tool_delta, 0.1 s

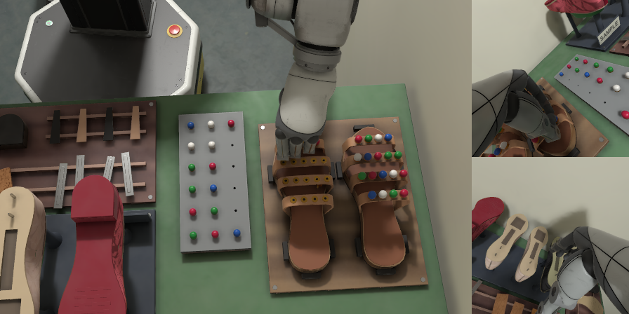R -408 537 269, 0 100 0, -9 0 -100, 104, tips 9 -10 133, 25 112 135, 7 113 135, -11 113 131. L 70 784 334, -1 100 -8, 21 8 97, 0, tips 19 -44 119, 20 -58 122, 7 -48 73, -11 -44 65. Base. Camera 839, -1 93 37, 100 2 0

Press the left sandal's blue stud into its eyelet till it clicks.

R502502501500500500500 L499499498499501500501t499502502i499499501m500500502r500500504 B500500500
